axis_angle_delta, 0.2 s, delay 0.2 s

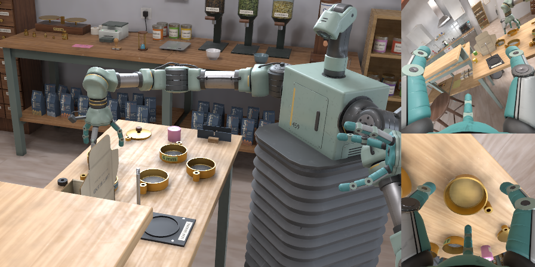R 607 -467 61, -1 0 -100, -54 -84 0, 129, tips 0 -73 146, 63 36 147, -63 36 147. L 269 339 344, 80 -60 -7, -60 -80 -4, 142, tips 0 82 147, 71 -41 147, -71 -41 147. Base. Camera 1004 1058 801, -42 -81 -40, -90 44 4

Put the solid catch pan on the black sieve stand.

right position: 0.3 0.7 0.0; rotation: 0.52 -0.78 0.35 0.1; gripper: 13.0; thumb: 0.0 0.0 0.0; index: 0.0 0.0 0.0; middle: 0.0 0.0 0.0
left position: -0.1 0.0 0.0; rotation: 0.41 -0.90 -0.13 0.1
base: 0.0 0.0 0.0
